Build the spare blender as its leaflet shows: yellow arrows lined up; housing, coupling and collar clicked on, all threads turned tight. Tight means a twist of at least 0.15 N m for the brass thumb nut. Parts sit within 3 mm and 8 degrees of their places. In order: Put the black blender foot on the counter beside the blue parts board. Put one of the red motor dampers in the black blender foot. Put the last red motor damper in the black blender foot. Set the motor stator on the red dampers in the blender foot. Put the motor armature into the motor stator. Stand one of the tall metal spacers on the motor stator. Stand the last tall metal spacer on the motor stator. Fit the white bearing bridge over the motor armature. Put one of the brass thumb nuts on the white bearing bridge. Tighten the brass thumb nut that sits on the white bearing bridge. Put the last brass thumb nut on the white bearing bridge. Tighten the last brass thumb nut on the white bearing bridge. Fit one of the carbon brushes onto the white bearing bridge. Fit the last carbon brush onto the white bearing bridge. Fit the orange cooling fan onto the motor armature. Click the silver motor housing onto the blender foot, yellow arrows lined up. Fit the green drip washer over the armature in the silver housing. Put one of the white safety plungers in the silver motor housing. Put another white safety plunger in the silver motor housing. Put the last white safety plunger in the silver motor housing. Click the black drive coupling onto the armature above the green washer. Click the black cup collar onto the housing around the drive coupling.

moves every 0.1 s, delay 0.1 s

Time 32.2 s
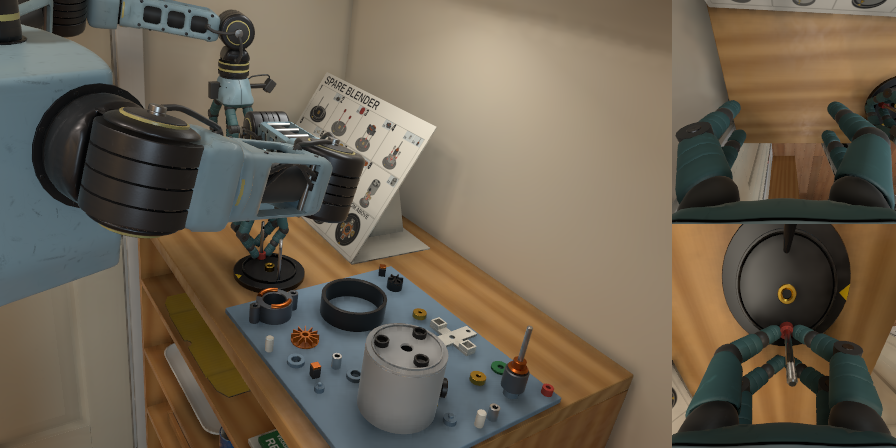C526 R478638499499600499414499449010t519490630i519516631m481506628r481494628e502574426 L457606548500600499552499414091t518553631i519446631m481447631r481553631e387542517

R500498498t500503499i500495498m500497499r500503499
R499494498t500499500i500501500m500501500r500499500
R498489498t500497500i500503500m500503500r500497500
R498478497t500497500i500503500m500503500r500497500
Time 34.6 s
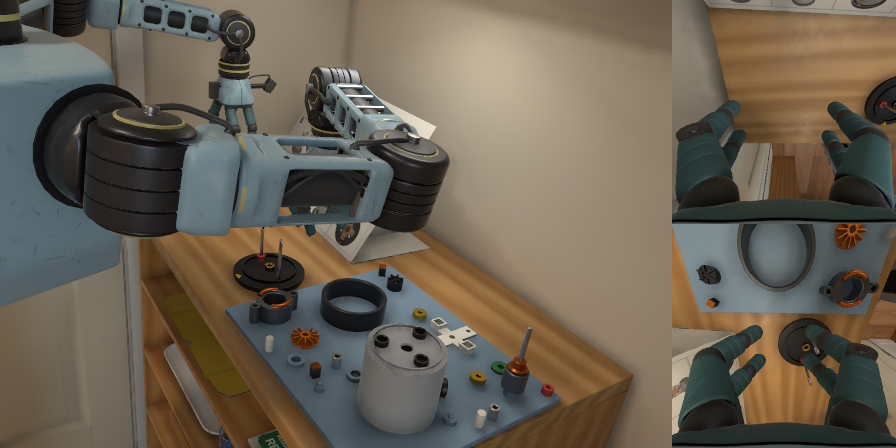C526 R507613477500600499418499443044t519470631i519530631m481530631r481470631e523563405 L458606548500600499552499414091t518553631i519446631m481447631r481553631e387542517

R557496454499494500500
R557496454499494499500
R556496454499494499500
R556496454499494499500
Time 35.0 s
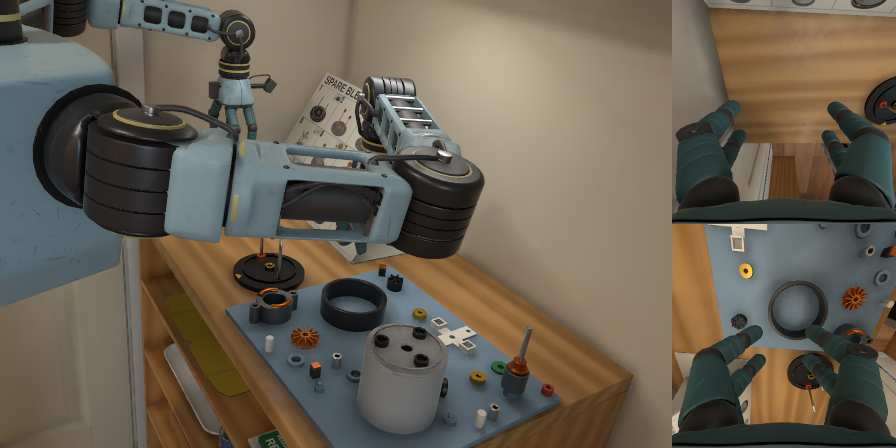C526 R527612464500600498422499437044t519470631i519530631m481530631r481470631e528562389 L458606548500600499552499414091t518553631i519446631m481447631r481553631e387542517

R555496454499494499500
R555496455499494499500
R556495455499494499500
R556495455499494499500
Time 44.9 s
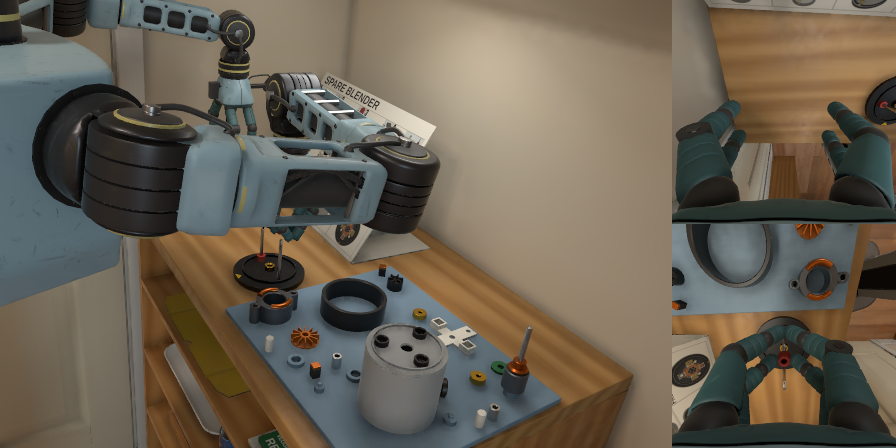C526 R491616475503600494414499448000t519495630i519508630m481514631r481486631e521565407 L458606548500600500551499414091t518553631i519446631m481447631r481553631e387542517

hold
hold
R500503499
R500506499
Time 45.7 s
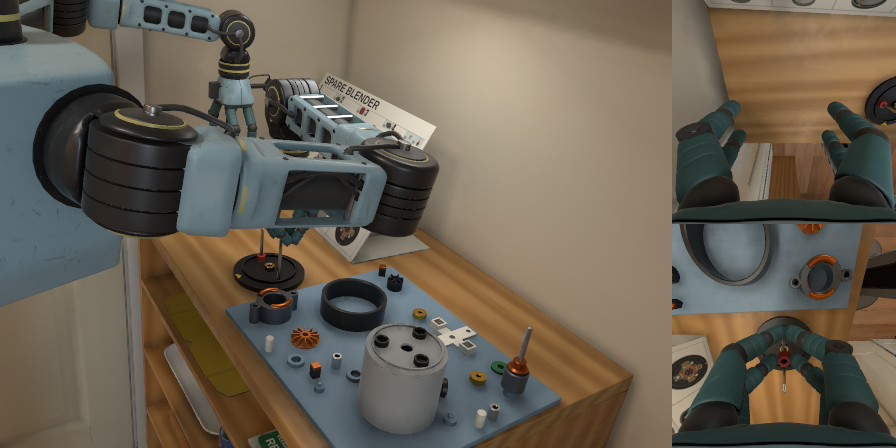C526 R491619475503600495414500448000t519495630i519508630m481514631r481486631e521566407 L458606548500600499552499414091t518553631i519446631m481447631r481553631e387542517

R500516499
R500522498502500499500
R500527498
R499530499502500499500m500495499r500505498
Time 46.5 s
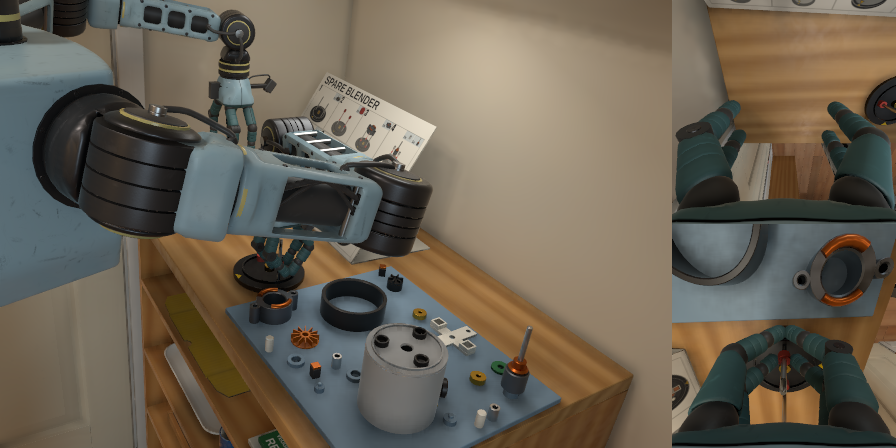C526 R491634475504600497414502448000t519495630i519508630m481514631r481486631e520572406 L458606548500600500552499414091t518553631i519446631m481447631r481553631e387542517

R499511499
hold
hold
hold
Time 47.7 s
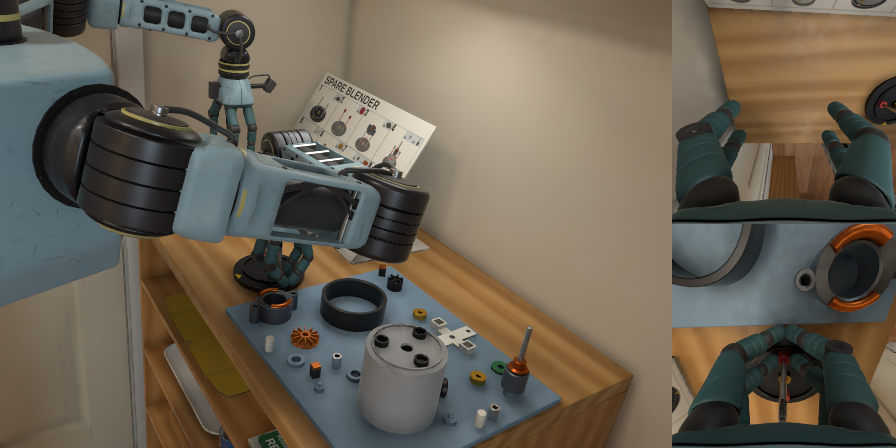C526 R491638475504600498414503448000t519495630i519508630m481514631r481486631e519574406 L458606548500600499552499414091t518553631i519446631m481447631r481553631e387542517

hold
hold
hold
R500499499t500499500i500499499m500497499r500503499
R500498499t500485502i500513502m500509501r500491501
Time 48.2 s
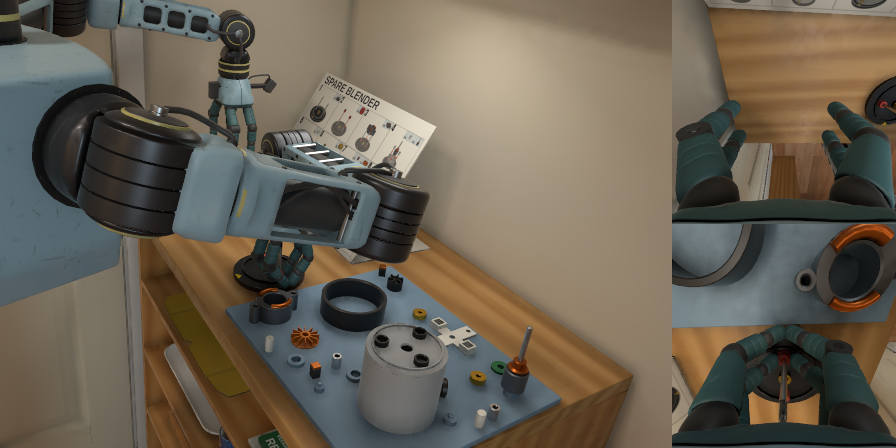C526 R492638475504600498414503448000t519495630i519508630m481514631r481486631e519574406 L458606548500600499552499414091t518553631i519446631m481447631r481553631e387542517

R500495499t500470502i500531502m500525501r500474501
R500490498t500461500i500539501m500532500r500467500
R499479498t500470499m500528499
R500468498t500484498i500517498m500516498
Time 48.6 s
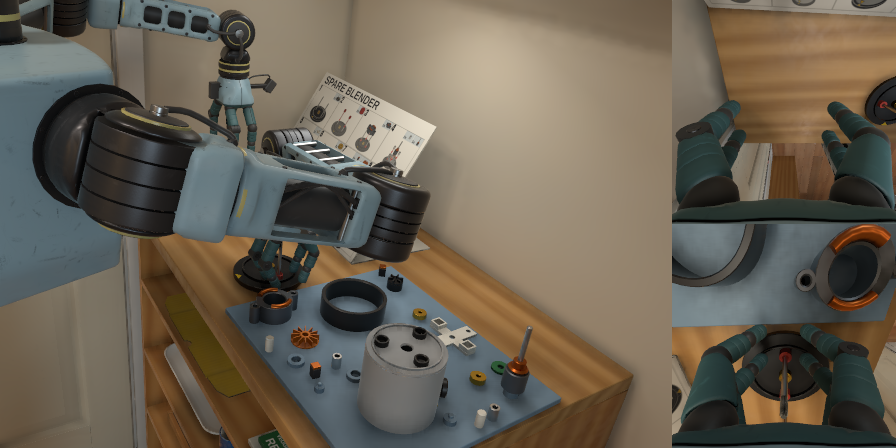C526 R492636475504600498414502448059t519462632i519537633m481537632r481462632e520573406 L458606548500600499552499414091t518553631i519446631m481447631r481553631e387542517

R499458499t500495499i500506499
R499455498500499500500m500502500
R499459494500494500500
R499467488500486501500
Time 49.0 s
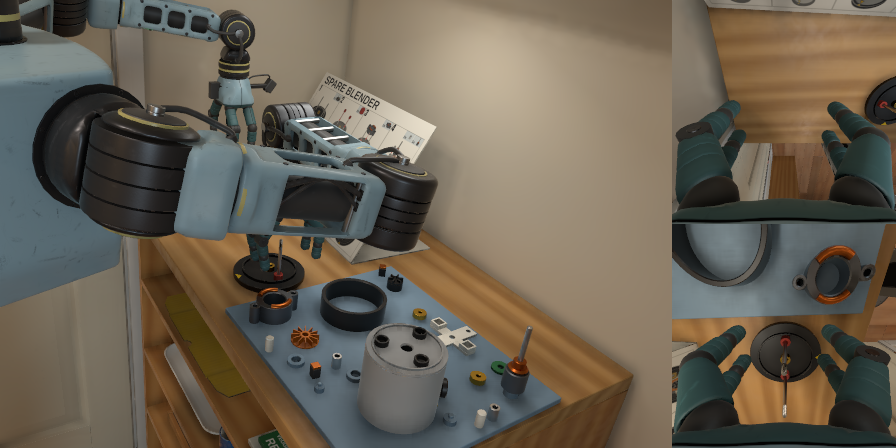C526 R491624474504600498415503448079t519452631i519547631m481548631r481453631e521568405 L458606548500600499552499414091t518553631i519446631m481447631r481553631e387542517

R498478483499475501500
R498486481499466501500
R497493480500461501500
R498497481500458501500
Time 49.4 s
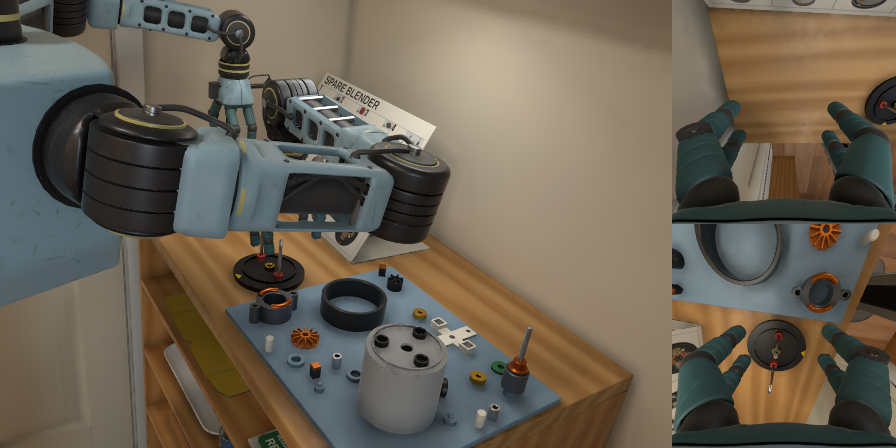C526 R491617470504600499429502430079t519452631i519547631m481548631r481452631e523565402 L458606548500600499552499414091t518553631i519446631m481447631r481553631e387542517

R498499482500457502500
R498500482499457502500
R498501483499457502500
R497502483499457501500e504497487
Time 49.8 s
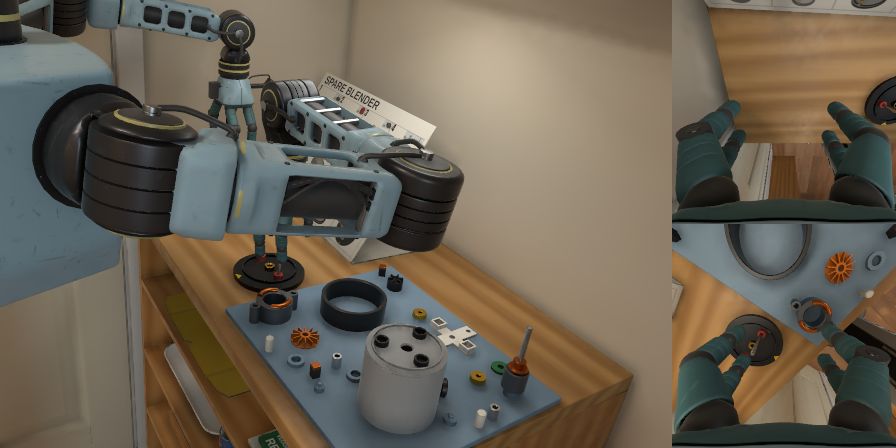C526 R491616464502600501475501403079t519452631i519547631m481548631r481452631e526565396 L458606548500600499552499414091t518553631i519446631m481447631r481553631e387542517

R497502483499457501500e504496487
R497503483499457501500e504495487
R498505482499456501500e504498485
R498508482499458501500
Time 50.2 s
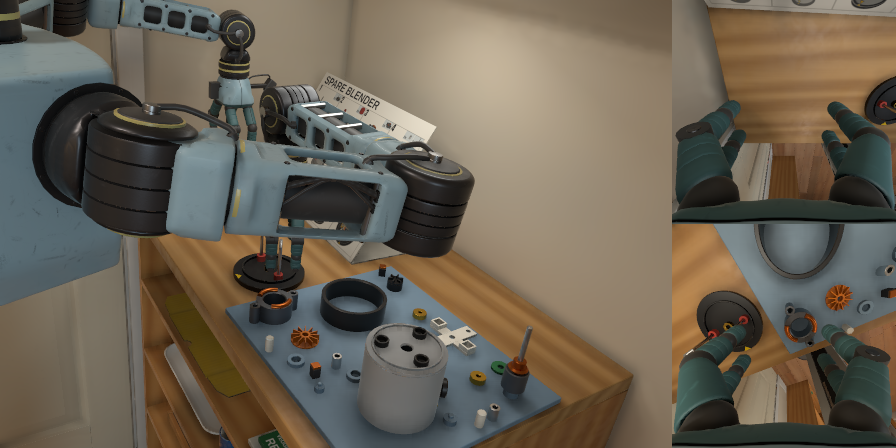C526 R490617459501600501523500403079t519452631i519547631m481548631r481452631e528563391 L458606548500600499552499414091t518553631i519446631m481447631r481553631e387542517

R497515482499464501500
R498521484499473501500
R498524489500484501500
R499524493500492500500
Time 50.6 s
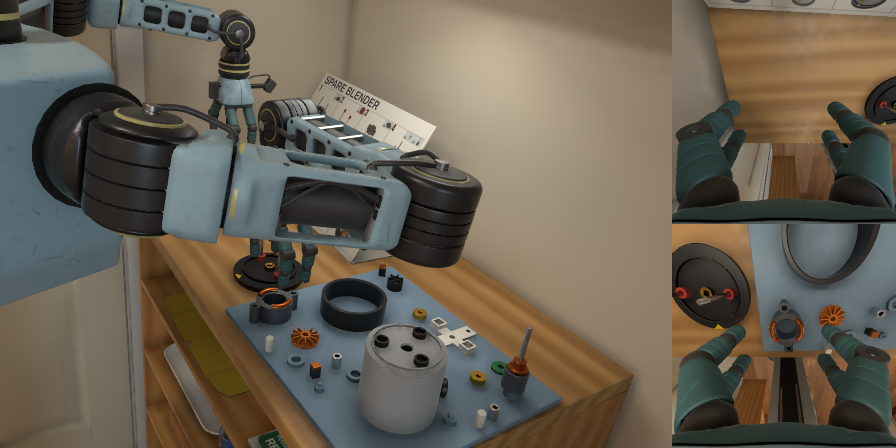C526 R490622453500600500558500419079t519452631i519547631m481548631r481452631e528565387 L458606548500600499552499414091t518553631i519446631m481447631r481553631e387542517

R499517497500497500500
hold
hold
hold
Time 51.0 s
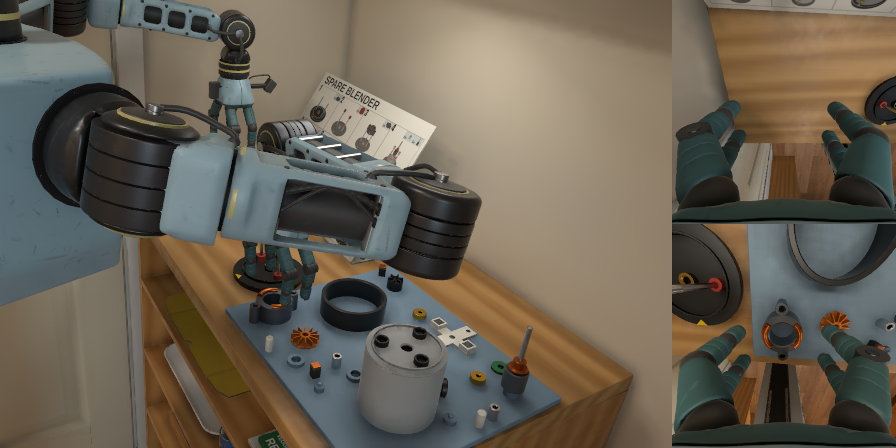C526 R490627453500600500562500421079t519452631i519547631m481548631r481452631e528567386 L458606548500600500552499414091t518553631i519446631m481447631r481553631e387542517

hold
R498507499t500505500i500496500m500496500r500506500
R498515500
R498522500t500505500m500496500
R499523500t500505500i500496500m500496500r500505500
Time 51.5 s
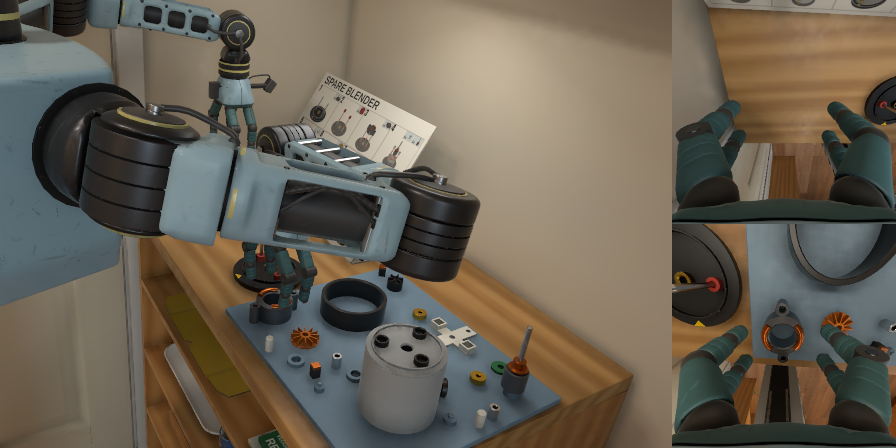C526 R490629453500600500562500421073t519456631i519545631m481546631r481456631e528568387 L458606548500600500552499414091t518553631i519446631m481447631r481553631e387542517

R499520499t500505500i500496500m500496500r500505500
R499514499t500505500i500496500m500496500r500505500
Rt500505500i500496500m500496500r500505500
Rt500505500i500496500m500496500r500505500
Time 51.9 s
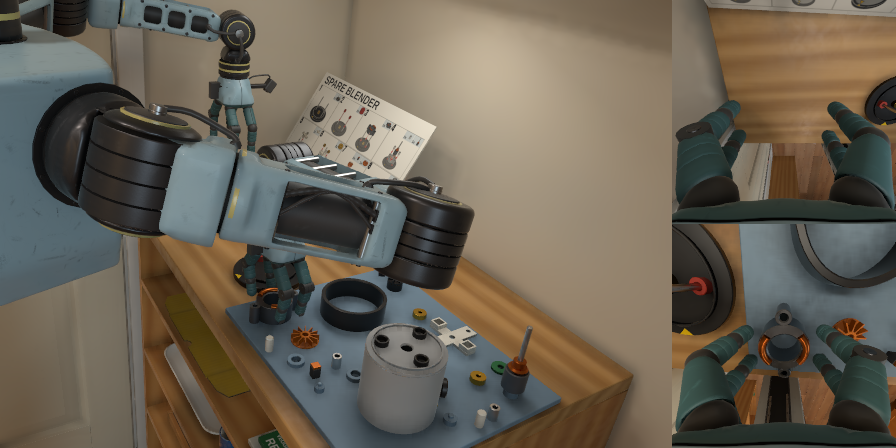C526 R489636453500600500562500421063t519461631i519541631m481542631r481461631e527571387 L458606548500600500552499414091t518553631i519446631m481447631r481553631e387542517

Rt500505500i500496500m500495500r500505500
R500500499t500505500i500495500m500495500r500505500
Rt500505500i500495500m500495500r500505500
Rt500505500i500495500m500495500r500505500
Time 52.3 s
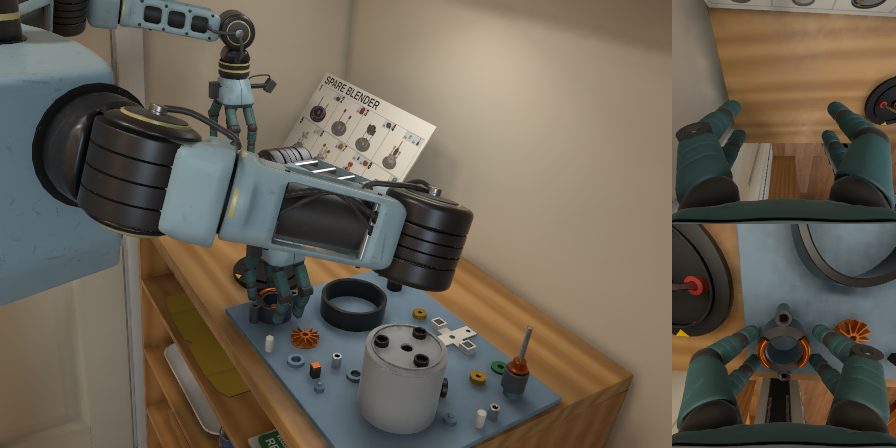C526 R489637453500600500562500421053t519467631i519537631m481537631r481466631e527571387 L458606548500600500552499414091t518553631i519446631m481447631r481553631e387542517

Rt500505500i500495500m500495500r500505500
Rt500499500i500495500m500495500r500500501
Rt500499500i500495500m500495500r500499500
Rt500498500i500498500m500499500
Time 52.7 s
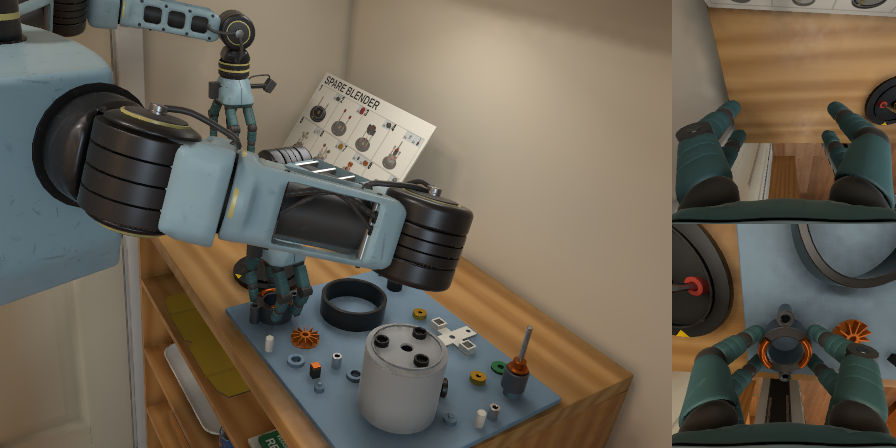C526 R489637453500600500562500421044t519471631i519532632m481532631r481470631e527571387 L458606548500600499552499414091t518553631i519446631m481447631r481553631e387542517

Rt500510498i500488497m500488497r500514497
Rt500518495i500476492m500476492r500526492
Rt500524492i500467487m500466487r500535487
Rr500532487
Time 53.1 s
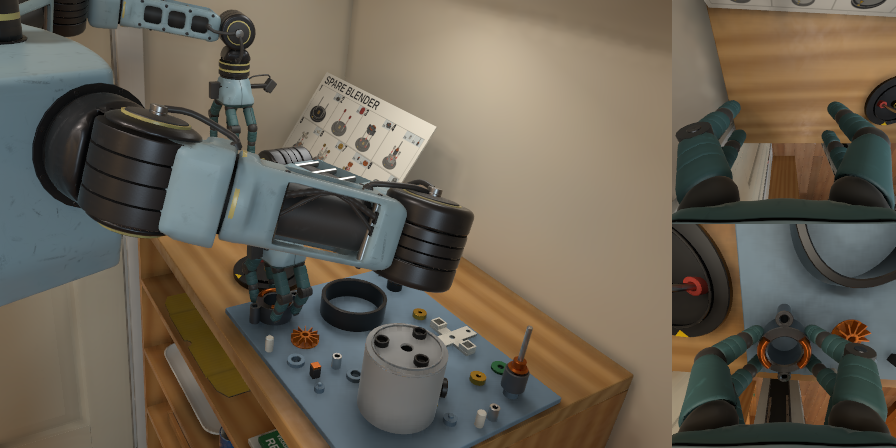C526 R489637453500600500562500421040t519473631i519529631m481529631r481472631e527571387 L458606548500600500552499414091t518553631i519446631m481447631r481553631e387542517

Rt500521493
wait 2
R499490500
R499481502500498500500
R499469508500489500500
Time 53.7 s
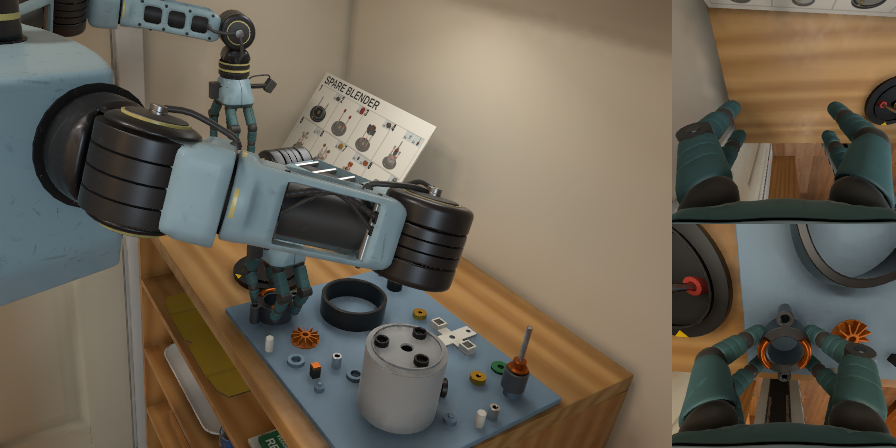C526 R489636453500600500562500421038t520474630i519528631m481529631r481473631e527570387 L458606548500600500552499414091t518553631i519446631m481447631r481553631e387542517

R498461515500477500500
R497460522500467500500
R496464525500462500500
R496470526500460500500
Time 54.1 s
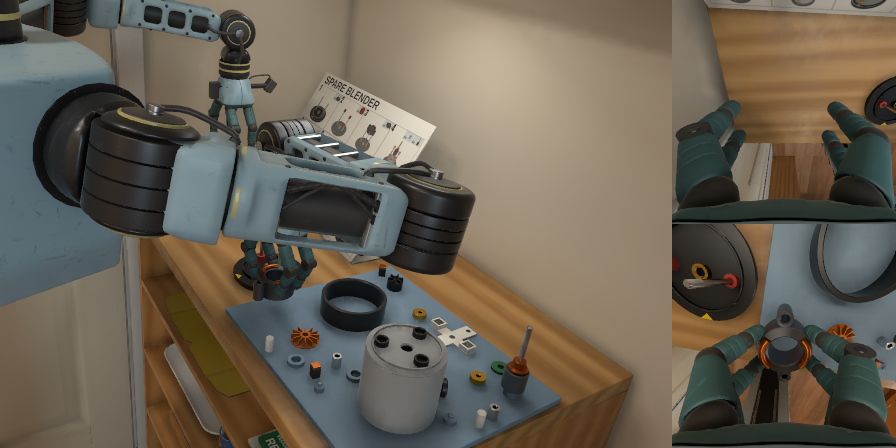C526 R489626457500600500576500435038t520474630i519528631m481529631r481473631e527567391 L458606548500600500552500414091t518553631i519446631m481447631r481553631e387542517

R496474526500459500500
R496477526501458500500
R496479527501458500500
R496482529501458500500
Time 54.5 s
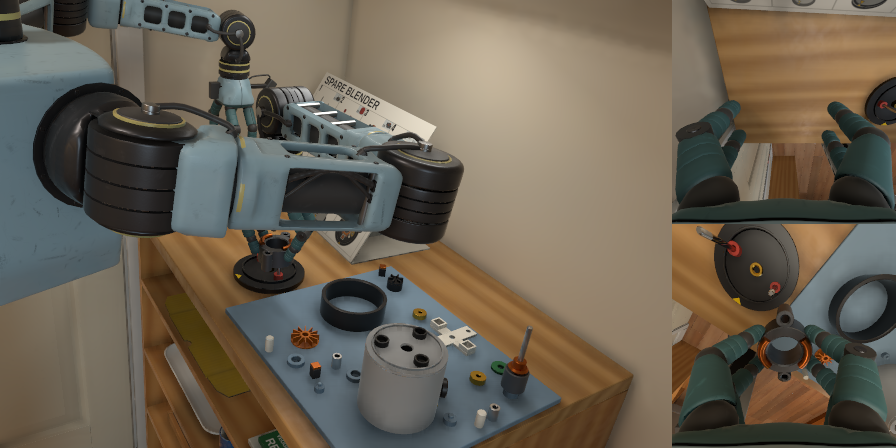C526 R488618466500600499597500476038t520474630i519528631m481529631r481473631e525563399 L458606548500600500552500414091t518553631i519446631m481447631r481553631e387542517

R496484532500459500500
R495486535500460500500
R495488536501462500500
R495492532501469500500
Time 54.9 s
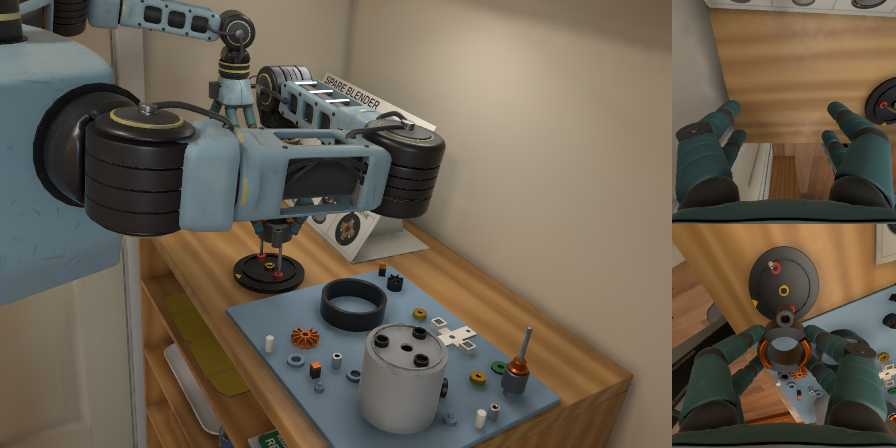C526 R486613476500600499598500522038t520474630i519528631m481529631r481473631e521560408 L458606548500600500552500414091t518553631i519446631m481447631r481553631e387542517

R496495526501477500500
R498497516501487500500
hold
R500498501501498500500
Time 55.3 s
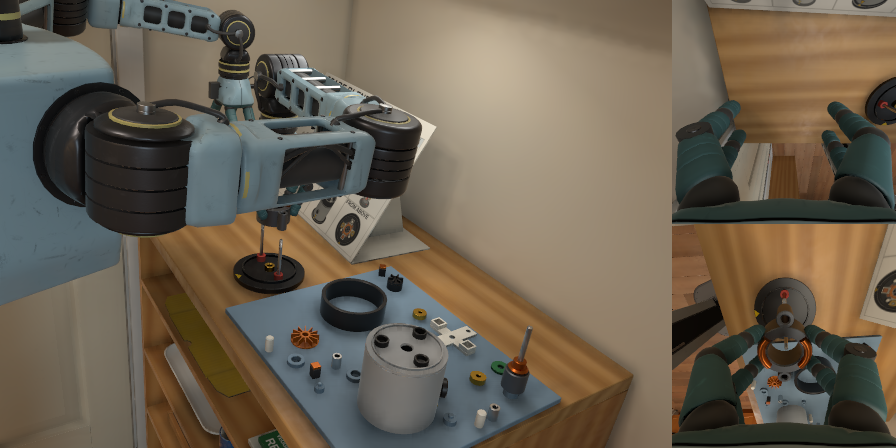C526 R484611486500600499586500550038t520474630i519528631m481529631r481473631e516559416 L457606548500600499552499414091t518553631i519446631m481447631r481553631e387542517

hold
hold
hold
R499501499
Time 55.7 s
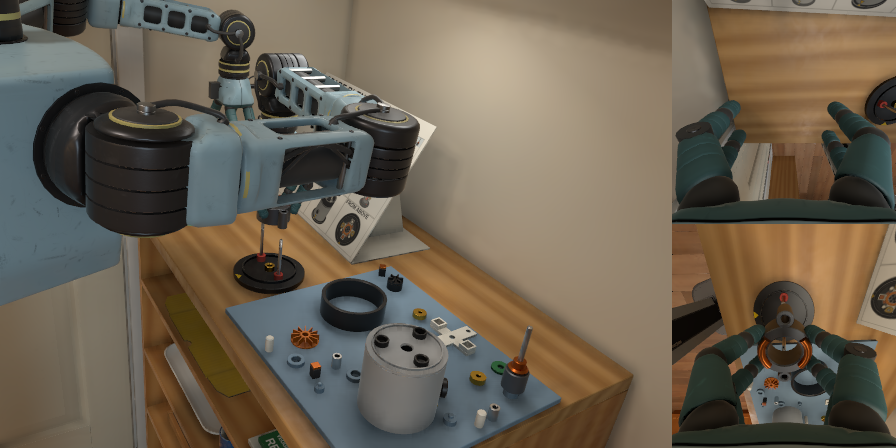C526 R485611486500600500586500551038t520474630i519528631m481529631r481473631e516559416 L458606548500600499552499414091t518553631i519446631m481447631r481553631e387542517

R499504499i501468487m501468487r501531487
R499507499
R499508498i501468487m501468487r501531487
R499508498500499499500i501468487m501468487r501531487
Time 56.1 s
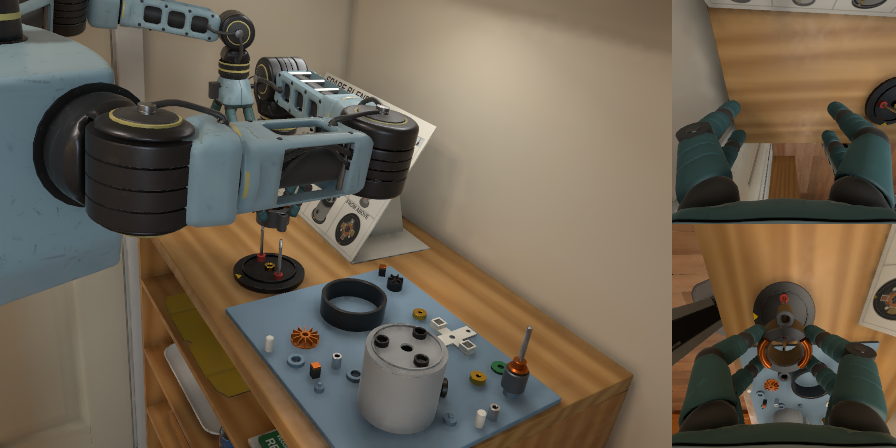C526 R484613487500600500586500551038t520474630i519528631m481529631r481473631e516559416 L458606548500600499552499414091t518553631i519446631m481447631r481553631e387542517

R500508498i501468487m501468487r501531487
R500508498i501468487m501468487r501531487
R500509499i501468487m501468487r501531487
R499511499t499520494i501468487m501468488r501532487
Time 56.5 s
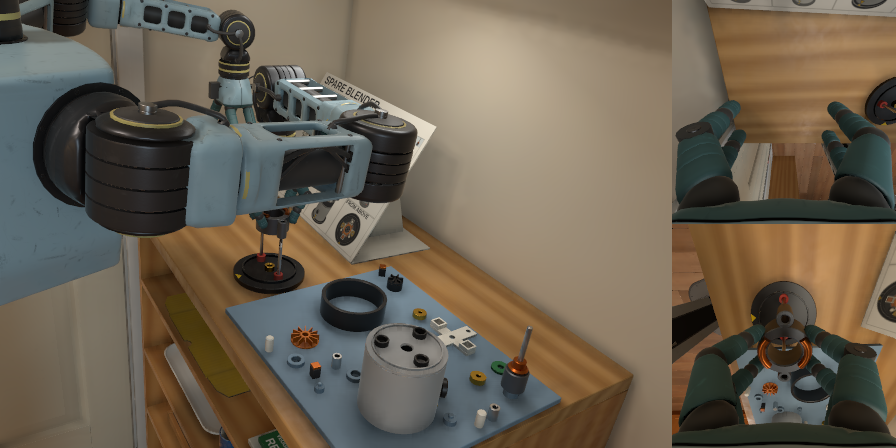C526 R484617486501600500586499552038t520474630i519528631m481529631r481473631e515561416 L458606548500600499552499414091t518553631i519446631m481447631r481553631e387542517

R499515499500499500500i501468487m501468488r501532487
R499521498i502468487m502468487r502532487
R500526498500499499500i502468487m502468487r502532487
R500529498i502468487m502468487r502532487
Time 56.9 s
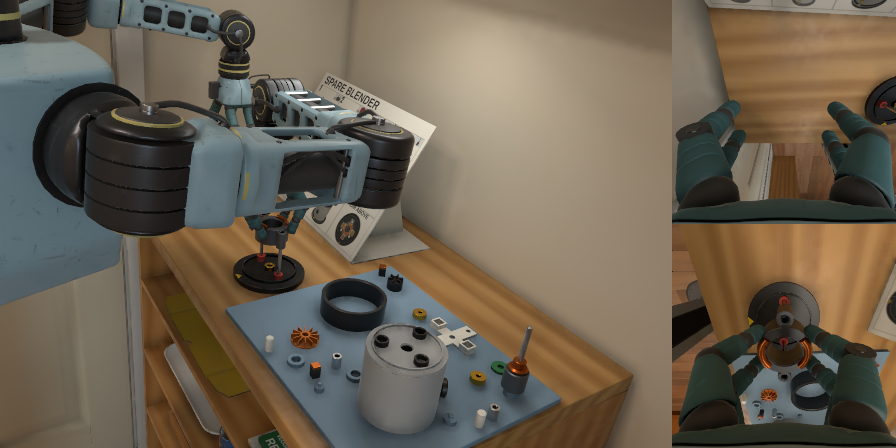C526 R484622486501600499585499552038t519474630i519528631m481529631r481473631e515563417 L458606548500600499552499414091t518553631i519446631m481447631r481553631e387542517

R500528499i502468488m502468488r502532488
R500524498i502468487m502468487r502532487
R500518498i502468487m502468487r502532487
R500511498i502468487m502468488r502532487
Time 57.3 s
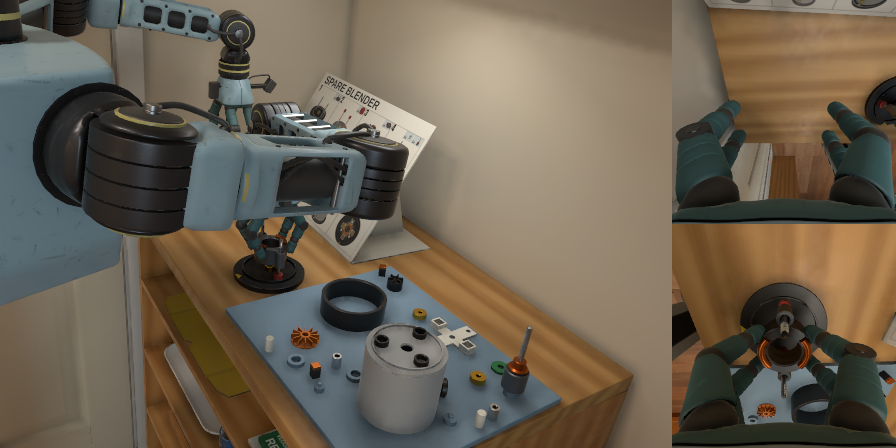C526 R484632486502600499585499553038t519474630i519528631m481529631r481473631e514568417 L458606548500600499551499414091t518553631i519446631m481447631r481553631e387542517

Ri502468487m502468488r502532487
Ri502468487m502468487r502532487
Ri502468487m502468487r502532487
Ri502468487m502468487r502532487
Ri502468487m502468488r502532487
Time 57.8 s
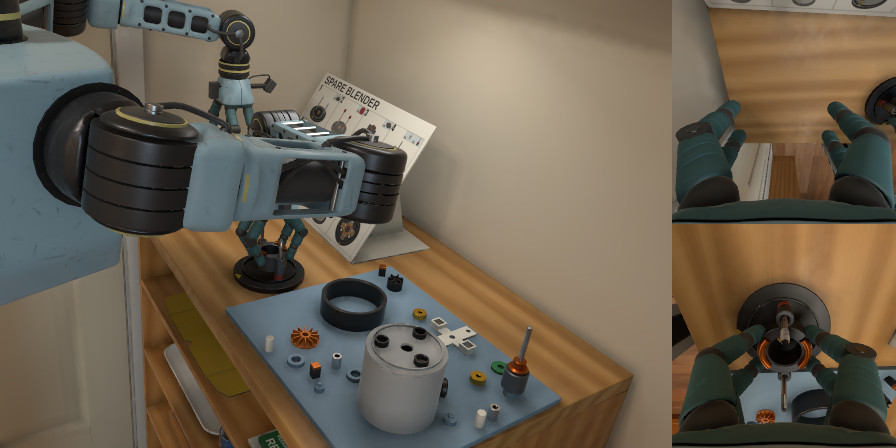C526 R484634486502600500585499553038t519474630i519528631m481529631r481473631e514568417 L458606548500600499552499414091t518553631i519446631m481447631r481553631e387542517

Rt499510497i501483495m501483495r501517495
Rt500499500i500499500m500500499r500499500
R500496499t500498500i500502500m500502500r500498500
R500492499t500496500i500504500m500504500r500496500
R500483499t500490500i500510500m500510500r500490500
R500471499t500487500i500511500m500512500r500488500
R501464498t500491500i500508500m500507500r500491500
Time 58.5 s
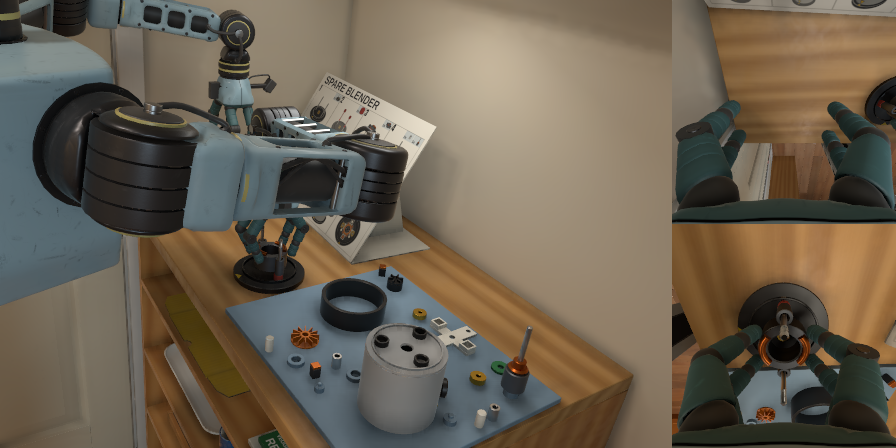C526 R484632486502600500585499553048t519468630i519533631m481534631r481468631e514567417 L458606548500600499552499414091t518553631i519446631m481447631r481553631e387542517

R503461496i500503500r500496500
R508464490500501500500t499500501
R518470482500503500500
R530477471499505500500
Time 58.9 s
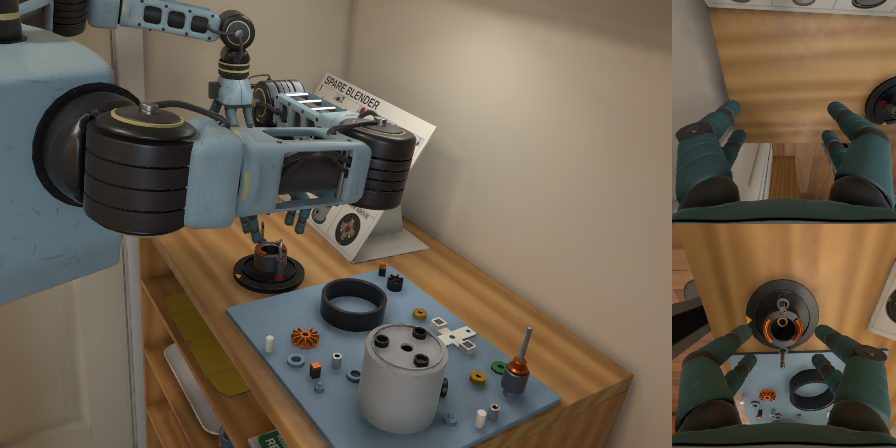C526 R485620486502600500585498553065t519459631i519540631m481541631r481459631e516562415 L457606548500600499551499414091t518553631i519446631m481447631r481553631e387542517

R542483461499507500500
R549488454499510500500
R553492451500512501500
R554493449500513501500
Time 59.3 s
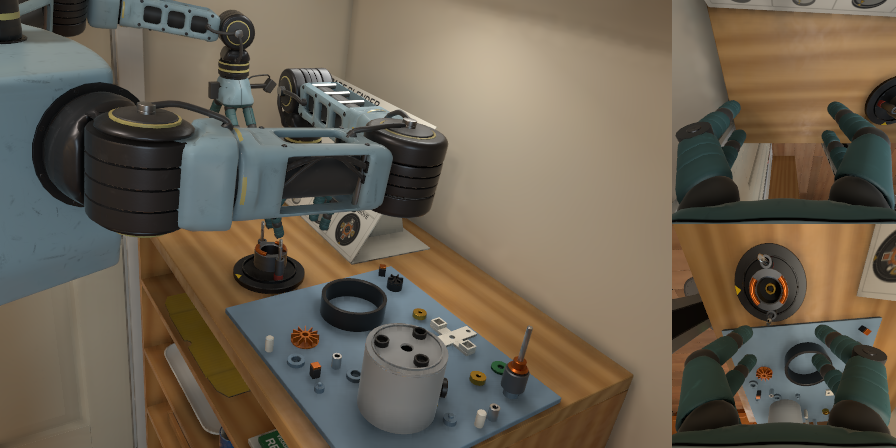C526 R500613474502600500589499545064t518460631i519540631m481541631r481459631e526559399 L458606548500600499552499414091t518553631i519446631m481447631r481553631e387542517

R555494449499514500500
R555494449499515500500
R555494449499516500500
R554495449499516500500e502494449
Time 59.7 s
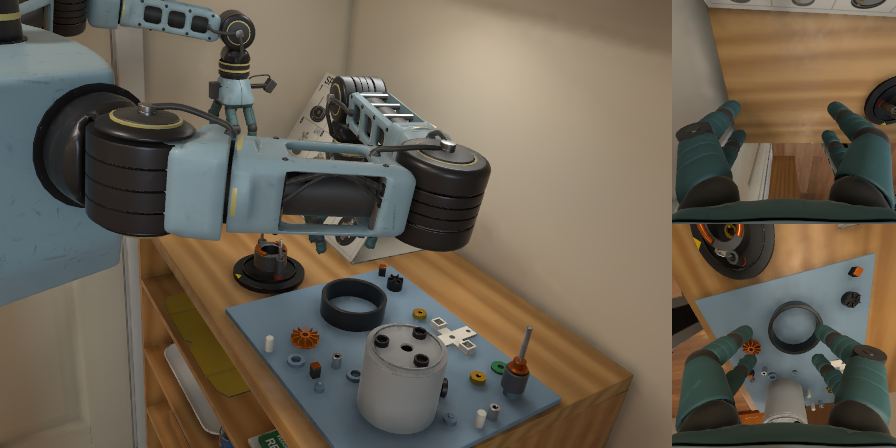C526 R518611459501600500595499530064t518460631i519540631m481541631r481459631e530558381 L458606548500600499552499414091t518553631i519446631m481447631r481553631e387542517

R554495449500516500500
R555494449500516500500
R554494449500516500500
R554493449499516500500
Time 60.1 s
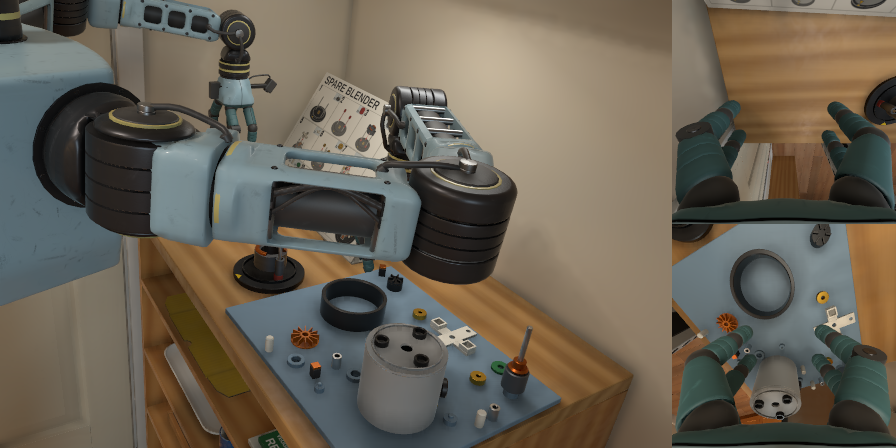C526 R537609443500600500599500513064t518460631i519540631m481541631r481459631e530557365 L458606548500600499552499414091t518553631i519446631m481447631r481553631e387542517

R554494450499515500500
R554493450500514500500
R554494450500513499500
R551494452500511499500
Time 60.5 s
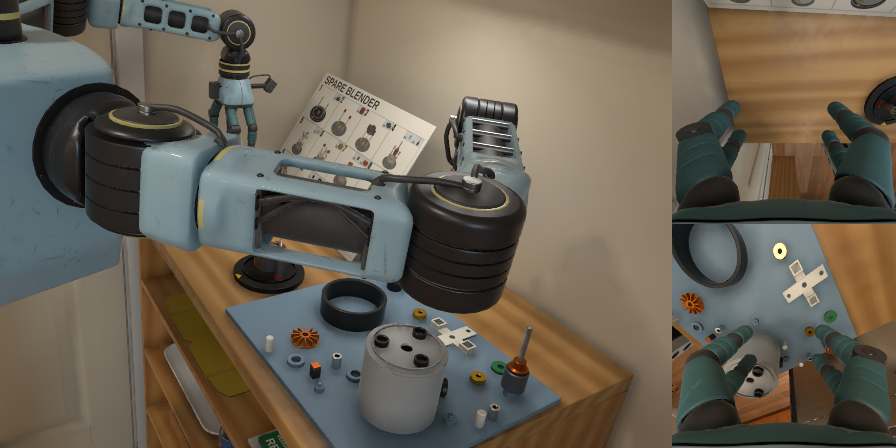C526 R553608430499600500600501498064t518460631i519540631m481541631r481459631e528556357 L458606548500600500552499414091t518553631i519446631m481447631r481553631e387542517

R547496456499510499500
R538499463499507499500
R529503472499505499500
R518505481500503499500
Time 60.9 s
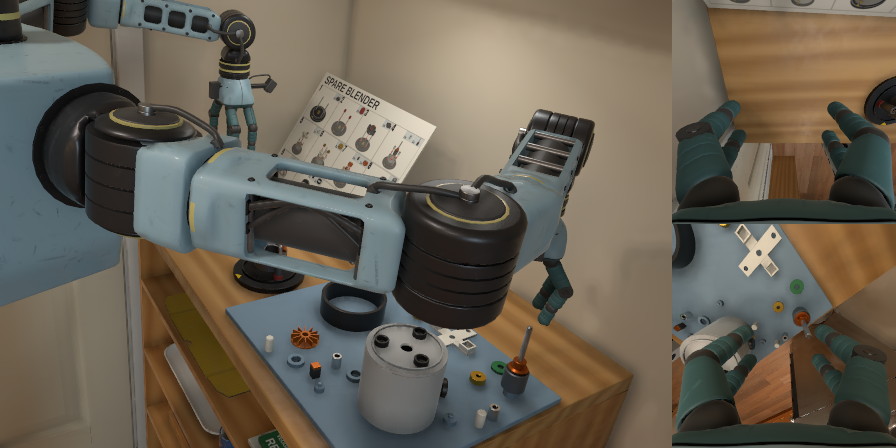C526 R570607416499600500599501486064t518460631i519540631m481541631r481459631e527556352 L458606548500600500552500414091t518553631i519446631m481447631r481553631e387542517

R509504490
hold
hold
R499499500
